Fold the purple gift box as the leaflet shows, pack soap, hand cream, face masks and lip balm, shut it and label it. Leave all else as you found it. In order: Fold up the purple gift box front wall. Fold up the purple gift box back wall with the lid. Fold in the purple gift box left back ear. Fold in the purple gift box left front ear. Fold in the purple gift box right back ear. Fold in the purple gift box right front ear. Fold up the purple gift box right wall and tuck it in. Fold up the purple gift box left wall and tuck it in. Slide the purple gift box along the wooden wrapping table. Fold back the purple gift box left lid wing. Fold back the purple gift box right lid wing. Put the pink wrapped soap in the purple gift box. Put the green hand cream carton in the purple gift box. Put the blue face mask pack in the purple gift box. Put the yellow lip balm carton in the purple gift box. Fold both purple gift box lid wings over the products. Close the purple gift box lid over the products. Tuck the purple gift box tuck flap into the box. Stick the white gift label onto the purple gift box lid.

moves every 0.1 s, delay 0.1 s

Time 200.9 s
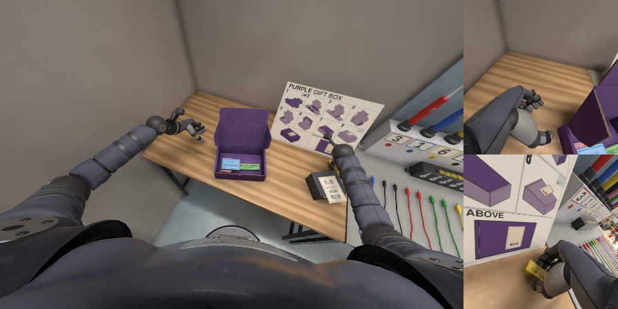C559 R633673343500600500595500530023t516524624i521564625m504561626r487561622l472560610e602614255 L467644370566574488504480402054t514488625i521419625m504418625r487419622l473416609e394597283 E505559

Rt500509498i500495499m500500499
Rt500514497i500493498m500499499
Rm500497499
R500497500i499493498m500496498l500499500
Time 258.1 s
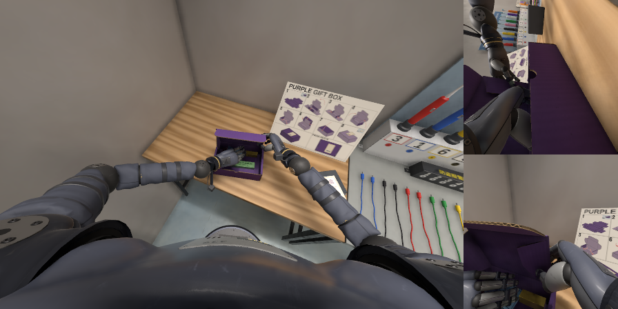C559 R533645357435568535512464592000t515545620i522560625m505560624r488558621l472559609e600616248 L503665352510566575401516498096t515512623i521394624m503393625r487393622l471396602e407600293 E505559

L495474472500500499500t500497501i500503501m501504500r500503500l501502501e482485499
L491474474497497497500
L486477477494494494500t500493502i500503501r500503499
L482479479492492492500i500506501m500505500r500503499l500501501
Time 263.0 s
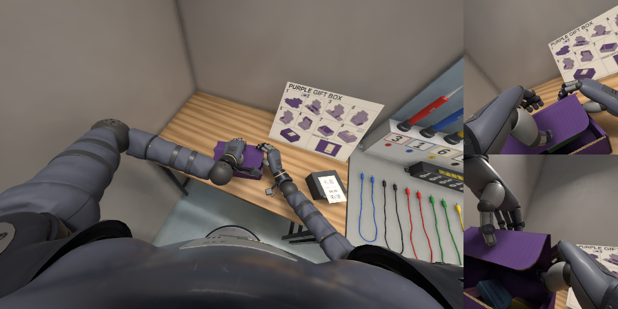C559 R532651351441539571505414551000t513545620i519562625m505560625r489558622l472559609e586624238 L514639339526592530486535407052t515487625i521420626m504420625r487420621l472419609e422580316 E505559

L499504500502500500500
R501499501498501501500t499511495i501493498m500496498r500498499 L500505499503499500500t498496500
R502495503495503503500t500501500i500501500m500500501r500499500 L500505498503499500500
R504493503493504505500t500499500i500502500m500502500r500501500l500502500 L500505498503499500500
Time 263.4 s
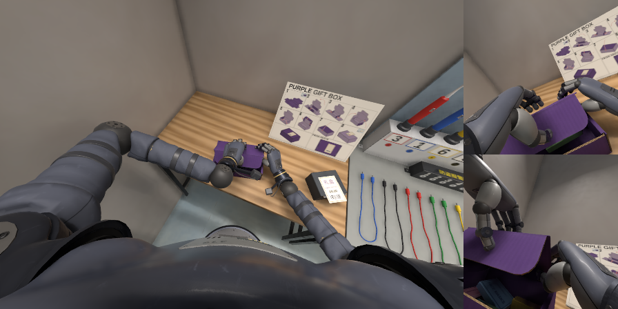C559 R533651351441540571506416553001t513544621i519561625m505560625r489559622l472559609e586624238 L514640338526591533487538408049t514485625i521420626m504420625r487420621l472419609e423581316 E505559

R506493503492504505500t500499499i499503500m500503500r500503500l500503500 Lt499499499
R508495502493503503500t501502498i500501500m500501499r500501500l500501500
R511498499495501502500t501502499i500502500m500501500r500502500l500502500 Lt499500499m500502499r500501500
R518498499497502503500t501490501i500508500m500508500r500510500l499512500
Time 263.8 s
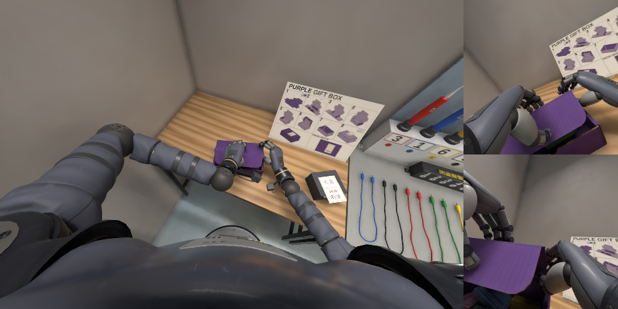C559 R535649352442544569514423562008t512540621i519563625m505562625r489561622l472561609e586624235 L514641338526590535487539409050t515484624i521420626m504419626r487419621l472419609e423583315 E505559

R524497500498504505500t502476502i501516500m500511500r500517500l499515501 Li500501499m500503499
R521498497497506508500t502475502i501513500m499512500r499514500l500513501 Lt500499500
R511502492495509510500t502485502m499509501r499509499l501510500
R502507491496508508500t501495501i501501500 Lm500503500
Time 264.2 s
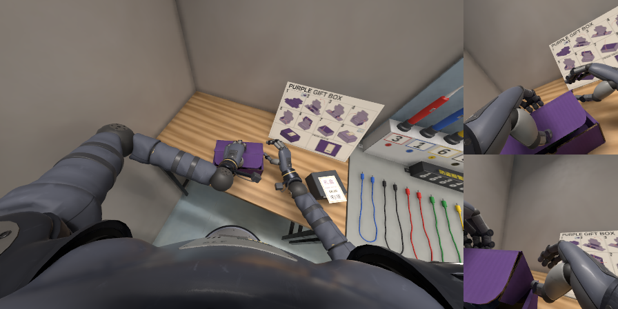C559 R544648351443542571526428564043t514518623i520578625m505575625r488577622l471576610e589623231 L514641338525590535487539409050t514486624i521420625m504420625r487420621l472419609e423583315 E505559

R498511495498504504500i501500500 Lt500499501
R498511499
Lm499502500
hold
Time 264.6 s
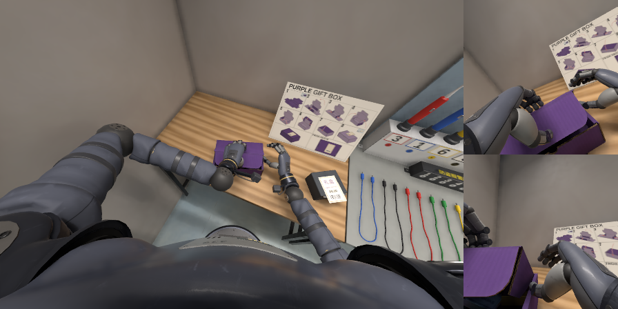C559 R544651349445541573534431564045t516518624i521578625m504578626r488579621l472581610e583624227 L514641338525590535487539409051t515487625i521421625m504421625r487420621l472419609e423583315 E505559

Rt498496501
hold
Rt498495501 Lt500497500
Rt498494500 Lm501500500
L507500502498499500500t500501499i500497500m501497500r500497500l500497500
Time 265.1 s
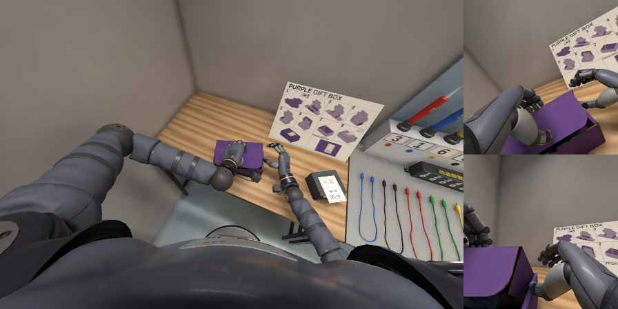C559 R544651349445541573534431564045t516518625i521578625m504578626r488579621l472581610e583624228 L514641338525590535487539409050t515487625i521421625m503421625r487420621l472419609e423583315 E505559

R498503501t497493500 L519500504494497500500m501496500e521501506
L524504503500496500500t501497499i500501500m500500501r500501500l500501500e529507504
Rt498492500 L520509501514497499500t501497500i500501500m500501500r500504500l500504500e529518496
L512511499517499499500t501492500i500503500m500502499r500506500l500506500
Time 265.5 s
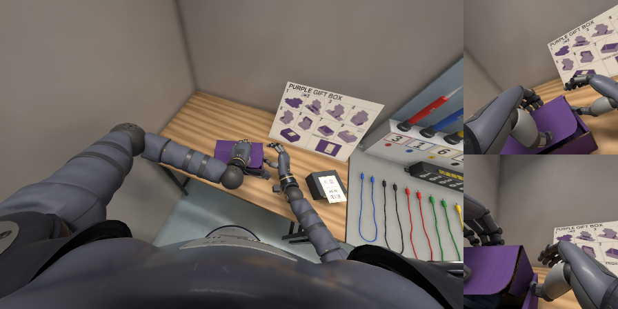C559 R544651349445541573534431564045t516518624i521578625m504578626r488579621l472581610e583625228 L521642339524590537491540409054t514488624i521419625m504419626r487419622l472417609e431584317 E505559

Rt497491500 L504506499509500499500t502491500i500503500m500502499
L500502500503500499500i500503500r500501500
Rt497490501 L500501501i500503500m500502500l500502500
Rt497490501 Lt502493500m500503500
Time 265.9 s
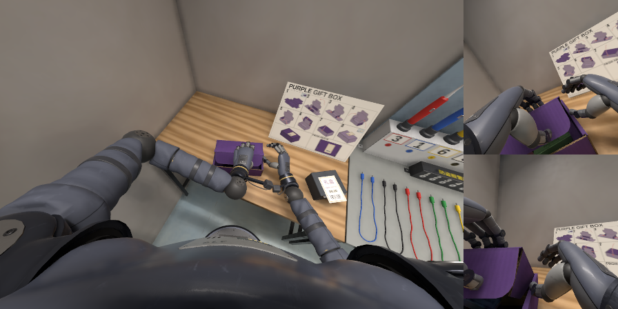C559 R544651349445540573534431564045t515518624i521578625m504578626r488579621l472581610e583624228 L523643338525584548492551414048t514485624i521422625m504420625r487421622l472422609e436589315 E505559

Rt497489501 Lt501494500
Lt501496500i500501500m500502500
Lt501497500m500501500r500501500
Rt497488500 L500505500502500499500t501494499i500502500m500502500r500502500
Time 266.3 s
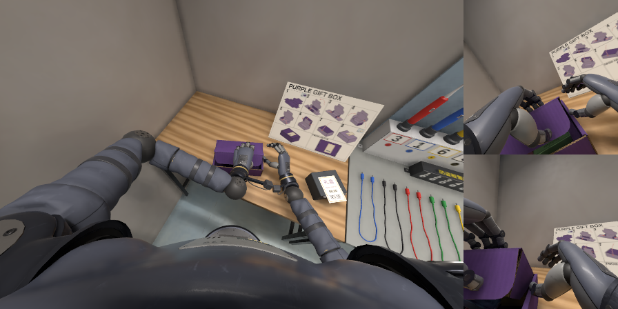C559 R544651349445540573534431564046t515517625i521578625m504578626r488579621l472581610e583624228 L523643339525584548492551414048t514484624i521422625m504421625r487421622l472424609e436589315 E505559

L501511498507500499500t501493499
L501514497508500499500t502492499i500503500m500503500l501502500
Rt497487499 L501515497505500499500
L500512498503500500500t501494500
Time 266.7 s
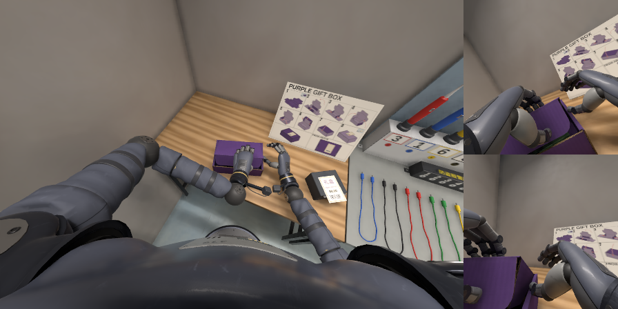C559 R544651349445540573534431564046t515517625i521578625m504578626r488579621l472581610e583624228 L523647337526579555492558419045t514483624i521424625m504422625r487422622l472425609e437593313 E505559

Lt501496500i500501500
Rt496487500 Lt500497500i500499500m500501500
Rt496487500 Lt500497500
Lt500498500
Rt496486500
Lt500498500m500500501
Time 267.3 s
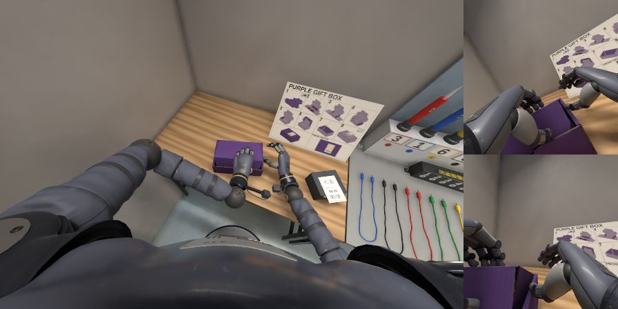C559 R544651350445540573534431564047t515516624i521578625m504578626r488579621l472581610e583625228 L523649337526578557492560420046t514484624i521423625m504423625r487423622l473425609e438595311 E505559

L500502502494500500500e500496503
L500503502485499501500t500498500
L499504499483500502500t500499500m500501500
Rt496486500 L499505495487500501500
